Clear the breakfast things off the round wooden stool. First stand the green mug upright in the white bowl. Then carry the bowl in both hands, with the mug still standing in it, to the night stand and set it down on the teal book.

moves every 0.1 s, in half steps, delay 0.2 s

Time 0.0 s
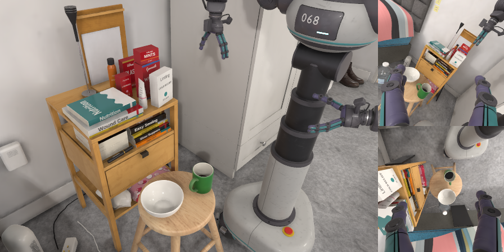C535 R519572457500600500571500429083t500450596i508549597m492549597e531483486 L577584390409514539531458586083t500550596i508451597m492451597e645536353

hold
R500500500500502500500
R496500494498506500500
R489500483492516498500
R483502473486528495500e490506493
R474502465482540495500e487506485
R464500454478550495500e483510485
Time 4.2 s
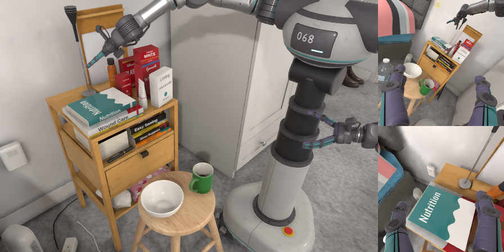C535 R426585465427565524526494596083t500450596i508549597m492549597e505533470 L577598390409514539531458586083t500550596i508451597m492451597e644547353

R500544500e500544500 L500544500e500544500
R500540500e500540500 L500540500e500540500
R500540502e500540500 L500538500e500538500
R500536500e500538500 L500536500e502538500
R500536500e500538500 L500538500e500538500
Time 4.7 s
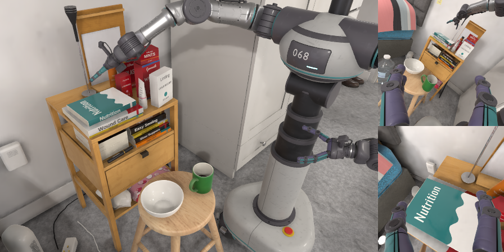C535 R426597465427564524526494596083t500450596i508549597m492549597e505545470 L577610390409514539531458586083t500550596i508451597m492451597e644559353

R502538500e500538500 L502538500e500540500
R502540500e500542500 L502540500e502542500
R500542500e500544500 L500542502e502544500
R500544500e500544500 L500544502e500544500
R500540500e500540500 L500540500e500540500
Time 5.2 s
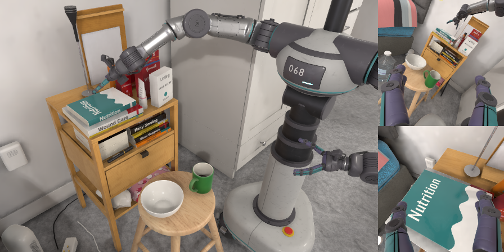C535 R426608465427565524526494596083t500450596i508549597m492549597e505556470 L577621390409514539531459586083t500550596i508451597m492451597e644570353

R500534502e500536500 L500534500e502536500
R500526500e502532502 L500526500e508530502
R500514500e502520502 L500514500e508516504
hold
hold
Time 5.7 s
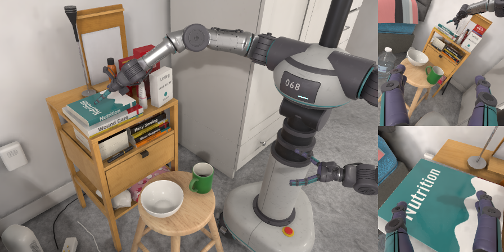C535 R426618465427565524526494596083t500450596i508549597m492549597e505567470 L577630390409514539531458586083t500550596i508451597m492451597e645581353

hold
hold
hold
R500514500
R500530502
R500534502
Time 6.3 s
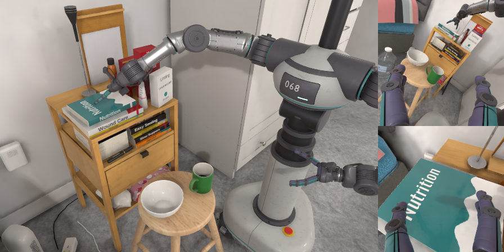C535 R426618465427564524526494596083t500450596i508549597m492549597e505567470 L577630390409514539531458586083t500550596i508451597m492451597e645582353

R500530502
R498524502
R498518502
hold
R500512500502500498500
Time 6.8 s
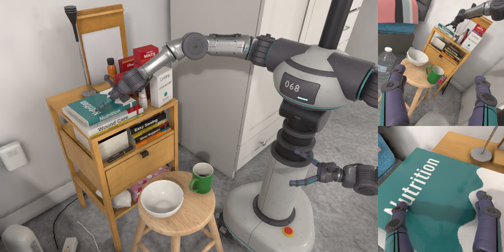C535 R425625465427564524526494596083t500450596i508549597m492549597e505573469 L577630390409514539531458586083t500550596i508451597m492451597e645582353

hold
hold
R506512496
R513512491
R521512483
R525510479m500497501
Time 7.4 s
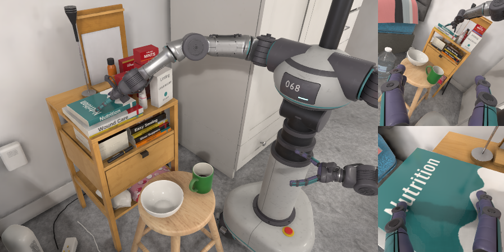C535 R426625465427564523526495596083t500450596i508549597m492550596e505573469 L578631390409514539531459586083t500550596i508451597m492451597e645582353

R525510477
R525510477
R523510483m500496502
R517510487
Rm500494503
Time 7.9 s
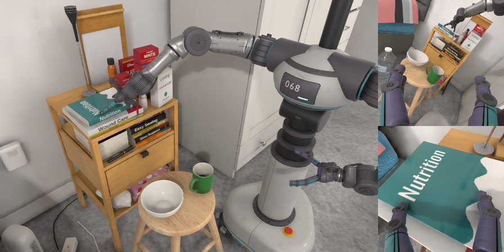C535 R431625460427564523527495596083t500450596i508549597m492551596e506567465 L577631390409514539531459586083t500550596i508451597m492451597e645582353

R504506498m500492503
Rm500491504
Rm500490504 L500500500
Rm500490504
R500494498m500489504
R502484502496504500500m500488504
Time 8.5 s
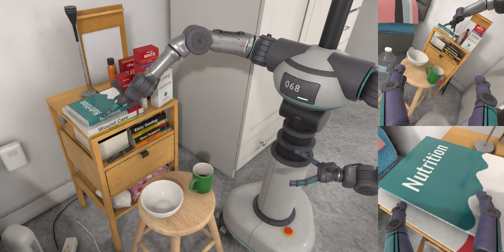C535 R433626458427564524525492596083t500450596i508549597m492553595e507566464 L577631390409514539531458586083t500550596i508451597m492451597e645582353

R501482522492516504500
R502488542488528507500m500501500
R501494550486534507500m500506498
R501494550488536507500
R501492550488536505500m500504498
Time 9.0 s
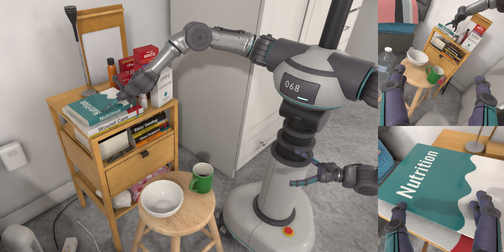C535 R434623462429564529536498593083t500450596i508549597m492542599e507564466 L577631390409514539531458586083t500550596i508451597m492451597e645582353

R501494548488534505500
R502502538490526505500
R503512526494516504500m500501500
R501518514
R502520504500502500500
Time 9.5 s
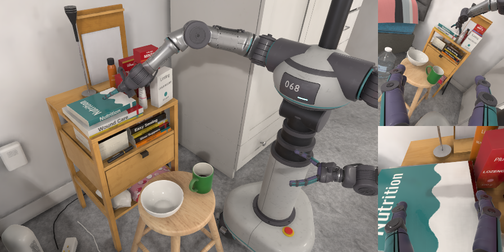C535 R434622475436564543563511577083t500450596i508549597m492548597e506564471 L577631390409514539531458586083t500550596i508451597m492451597e645582353

R500514496
R501504490
R503500482
R505500476
R505500472
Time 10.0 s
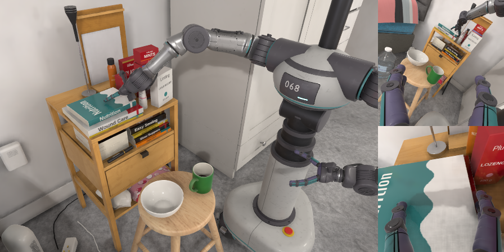C535 R434626476437564544565512575083t500450596i508549597m492549597e505567470 L577631390409514539531458586083t500550596i508451597m492451597e645582353

R506500470
R506498470m500498501
R507498472
R505500478m500497501
R503500482
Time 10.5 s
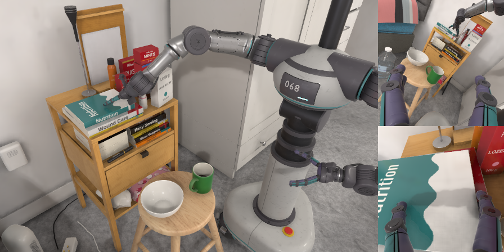C535 R436626469437564544565512575083t500450596i508549597m492551596e506567466 L577631390409514539531458586083t500550596i508451597m492451597e645582353

R503500490m500496501
Rm500496501
hold
hold
R498506498508500492500m500497502
R498512496515500487500
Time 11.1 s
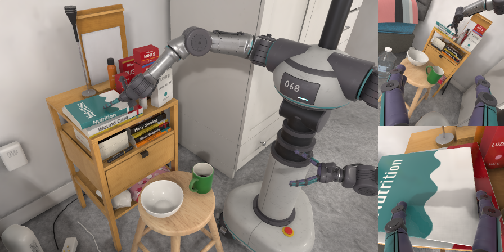C535 R437626465437564544565512575083t500450596i508549597m492549596e506567464 L577631390409514539531458586083t500550596i508451597m492451597e645582353

R500510492511500491500
R503510488
R505510480
R509510476
R509510478m500495502
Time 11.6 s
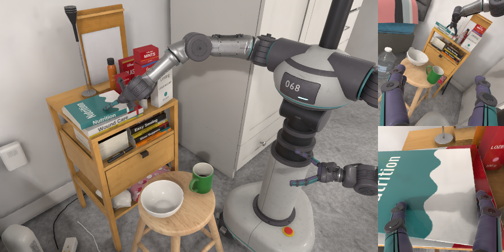C535 R437626464441564549566504575083t500449596i508549597m492550597e506571462 L578631390409514539531459586083t500550596i508451597m492451597e645582353

R507510480t500502501
R505510488
R504510494t500503501
hold
Rt500504502
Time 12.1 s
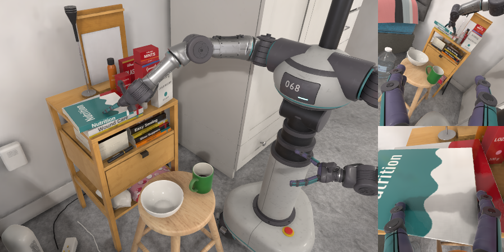C535 R438627459441564548566504575083t500448595i508549597m492550597e507572459 L578631390409514539531459586083t500550596i508451597m492451597e645582353

Rt500505501i500498500m500497501 L498500500t500498500i500502500m500502500
R506510494t500507501i500495500m500498500 L492500500504498498500t500495500i500505500m500505500
R510506493t500511501i500492500m500499500 L486498499506496496500t500492500i500508500m500508500
R512494495t500514502i500490500 L484498499508496494500t500490500i500510500m500510500
R512480499502498494500t500516502i500489500 L480498499510494495500t500489500i500511500m500511500
R524470493500492496500t500512501i500489500 L478496499512492495500t500491500i500511500m500511500
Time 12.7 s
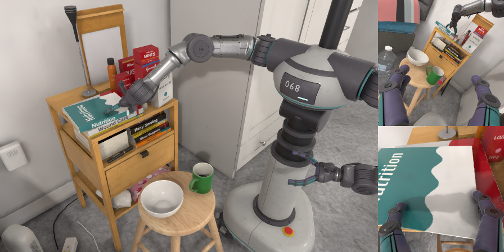C535 R439626458441564548566504575083t500451595i508543597m492550596e507571459 L576630390409514538528455585076t500544596i508457597m492457597e644582353

R541468482498484496500t500508500i500489500 L476496501514492493500t500493500i500511500m500511500
R553476475496476494500t500505500i500496500e524426503 L474498499516492493500t500495500i500510500m500510500
R562484473496470494500t500505500i500495500e528430503 L472498499516492493500t500495500i500504500m500504500
R568488472494466492500t500504500e530436510 L470498498517490491500t500494500i500504500m500504500
R570492472494466492500t500504500e527446511 L468498500519490491500t500503500
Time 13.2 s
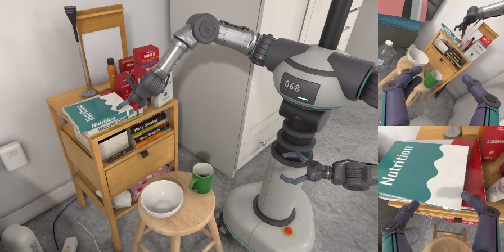C535 R449620454437568538554502584061t500467596i508530597m492549596e510557460 L569630390407515534519443580049t500532596i508472597m492472597e640583352

R569496476494466492500t500499500i500495499m500493502 L468498500521490491500t500497500i500508499m500508499
R565498477494464492500t500493500i500499500m500498500 L468500498521490489500t500501500i500501500m500501500
R559502483494464492500t500497500m500495500 L466500500521488489500t500496500
R553506487494466492500t500500499m500495499 L464500500521488489500t500499499i500499500m500499500
R546508492494466492500i500501500m500491500 L464500500521488489500t500492499i500505499m500505499
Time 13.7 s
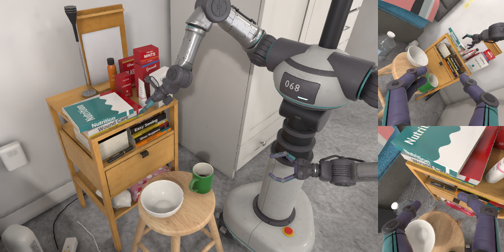C535 R467618446434574513524504597058t500467596i508526597m492546597e517542464 L560630389406518528506428569041t500530597i508477597m492477597e632584351

R544512496494464492500t500503500m500490500 L466500500521488489500t500499500i500499500m500499500
R542516498492464492500t500502500m500489500 L466500500523488489500t500499500
R540516500492464492500m500489500 L466502500523488489500t500501500
R538516502494466494500t500502500m500496500 L466502502521490489500
R538516502494466494500m500496500 L468502502521490489500
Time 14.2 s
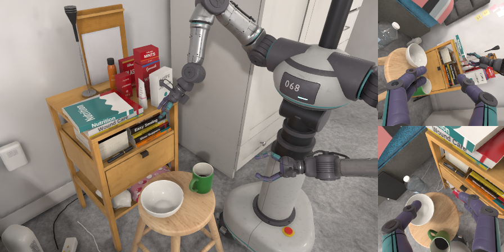C535 R480622444440579487491510599050t500469596i508527597m492533597e518540475 L550630389405523521491415552039t500526596i508476597m492476597e624584351

R538516500494464492500t500501500i500498500 L468502502521488489500
R538516500494464492500t500508499i500493499m500492499 L470502502521488491500
R538516502494464492500t500501500i500501500m500499500 L472502502521490491500
R538516502494466492500i500502500 L472502502519490491500
R538516500494466492500 L474502503517490491500
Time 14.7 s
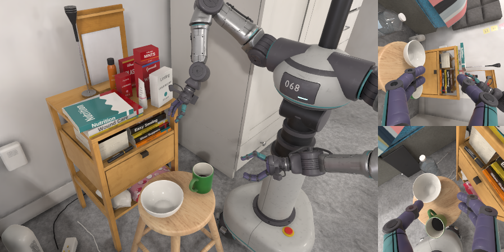C535 R490626444454581464460516590040t500474596i508524596m492526597e516545488 L541631390406529517478408533040t500526596i508475597m492475597e615585353

R538516500492464494500m500501500 L476502503517490491500
R538516500492464494500 L478502503517492491500
R536516500494466492500 L480502503514494493500
R534516502496468492500 L480502501512492495500
R532514502496470494500 L484502503512494495500
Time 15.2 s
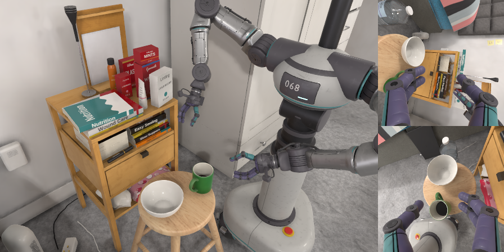C535 R501631444474581447434525571044t500472596i508527597m492527597e516551499 L535632391407534514468407515040t500526596i508475597m492475597e608584355

R526510499496476496500 L488500503510494495500
R518506499496484496500 L490500501506496496500
R508504500498492498500 L494500502504498498500
L498500500
L500500500
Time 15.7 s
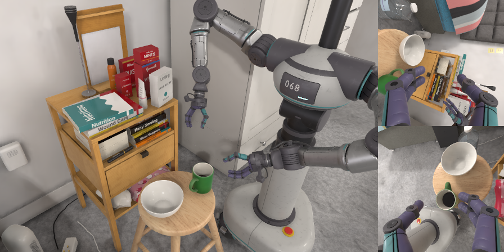C535 R508634444491580440422531554044t500472596i508527597m492527597e515555502 L531632391408537513463407505040t500526596i508475597m492475597e605584356

hold
hold
R500506500e502508500 L500506500e504512498
R500520500e502520500 L500520500e504524498
R502532500e500534500 L500534500e502534500
R502544500e496544500 L500544500e500542500
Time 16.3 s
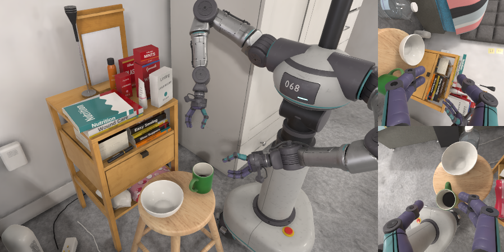C535 R508635444491580440421531554044t500472596i508527597m492527597e515556503 L531633391408537513463407505040t500526596i508475597m492475597e605585356

R500552500e494552500 L500550500e500550502
R500546500e498546500 L500546500e500546500
R500542500e500542500 L500542500e500542500
R500540500e500542500 L502540500e500540500
R500538500e500540500 L500540500e500540500
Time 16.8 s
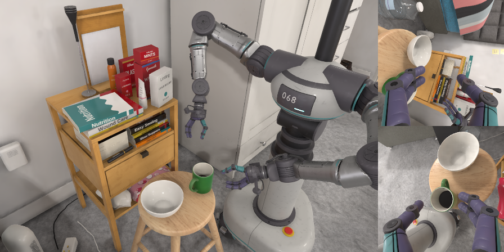C535 R508646444491580440421531554044t500472596i508527597m492527597e515568503 L530645391408537513463407505040t500526596i508475597m492475597e605597356

R500538500e500538500 L500538500e500538500
R500536500e502538500 L500536500e500538500
R500538500e502540500 L500538500e500540500
R500542500e500542500 L500542500e500542500
R500540500e500540500 L500540500e500540500
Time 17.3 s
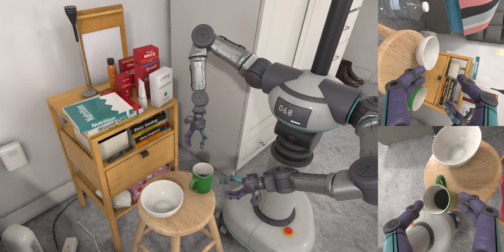C535 R508657444491580440421531554044t500472596i508527597m492527597e515579503 L531656391408537513463407505040t500526596i508475597m492475597e605608356

R500528500e504528498 L500528500e502530498
R500514500e504514496 L502512500
hold
hold
hold
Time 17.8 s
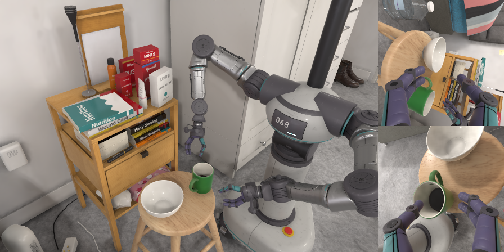C535 R508666444491580441421531554044t500472596i508527597m492527597e515587502 L531664391408537513463407505040t500526596i508475597m492475597e605617356

L500502500
Rt500501500i500499500m500499500
R502510498t500504500i500496500m500496500
R502524496t500505500i500495500m500495500
R500536494t500505500i500495500m500495500
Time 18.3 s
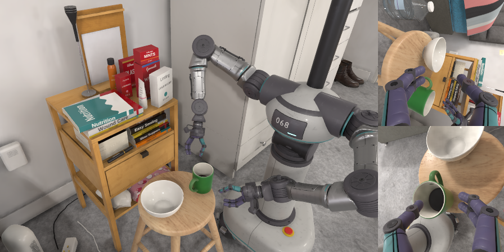C535 R508666444491580440421531554044t500472596i508527597m492527597e515587502 L531664391408537513463407505040t500526596i508475597m492475597e605617356

R501544490t500505500i500495500m500495500
R501546490t500505500i500495500m500495500
R500542492t500505500i500495500m500495500
R502536492t500505500i500495500m500495500
R502530492t500505500i500495500m500494500
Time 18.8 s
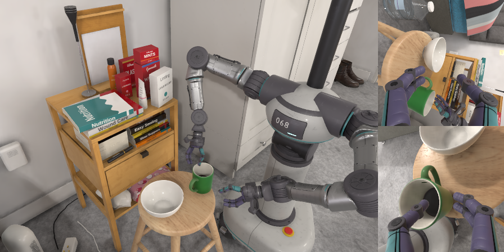C535 R508677441491580440421531554029t500479596i508520597m492520597e511597501 L531664391408537513463407505040t500526596i508475597m492475597e605617356

R500524494t500505500i500495500m500495500
R500518496t500505500i500495500m500494500
R500510498t500505500i500495500m500494500
Rt500505500i500495500m500494500
Rt500505500i500495500m500494500
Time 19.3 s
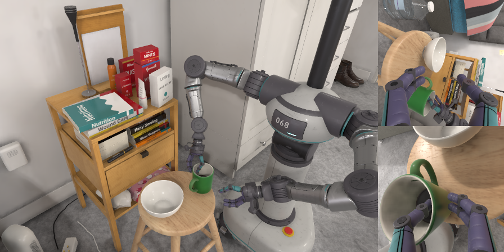C535 R509684440491580441421531554015t500487596i508513597m492513597e509605499 L531664391408537513463407505040t500526596i508475597m492475597e605617356

Rt500505500i500495500m500494500
Rt500505500i500495500m500494500
Rt500505500i500495500m500499499
Ri500495500
Rt500504498i500498499m500493497
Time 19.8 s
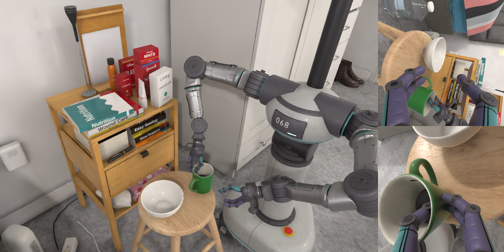C535 R509684440490580441421531554003t500493596i508507597m492507598e509606499 L531664391408537513463407505040t500526596i508475597m492475597e605617356

Rt500518488i500486492m500480491
Rt500528474i500477482m500471481
Rt500531467i500473478m500468476
Ri500475480
Ri500476481
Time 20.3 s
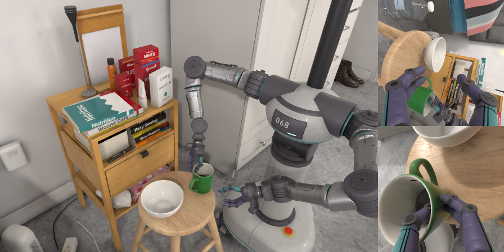C535 R509684440490580441421531554000t500495596i508503595m492506597e509606499 L531664391408537513463407505040t500526596i508475597m492475597e605617356

Rm500469476
hold
R502496500
hold
hold
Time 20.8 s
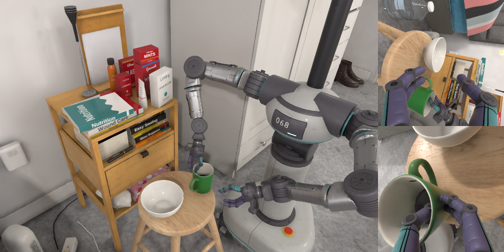C535 R509684440490580441421530554000t500496595i508502595m492506597e509606499 L531664391408537513463407505040t500526596i508475597m492475597e605617356

R500484500
R500470500
R500456500
R500442500
R498428498
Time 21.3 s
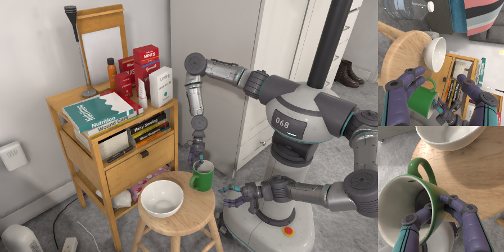C535 R509680440490580441421530554000t500496595i508503595m492506597e509603499 L531664391408537513463407505040t500526596i508475597m492475597e605617356

R494424494498504498500
R479442483498516498500
R464464470500528500500
R454482463500534500500
R452494463500536500500
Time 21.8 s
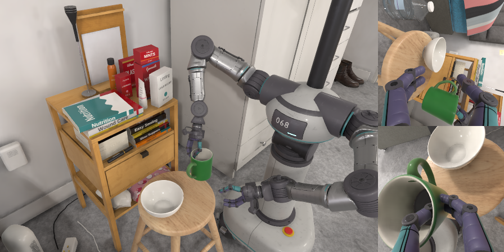C535 R505664437486580441426531560000t500496595i508503595m492506597e513586498 L531664391408537513463407505040t500526596i508475597m492475597e605617356

R452498463500536500500
R454498463498534500500
R454498463498534500500
R456498464500534500500
R460496466500530500500
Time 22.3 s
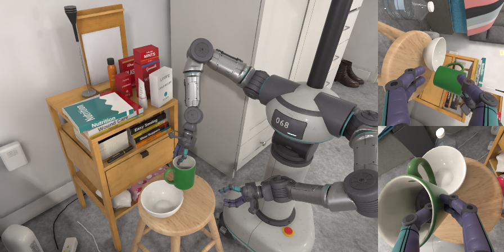C535 R492663427468580449450531581000t500496595i508503595m492506597e511584484 L531664391408537513463407505040t500526596i508475597m492475597e605617356

R464496470498526500500
R469498476498522500500
R475500481498520500500
R483506485498514500500
R490510491500508500500
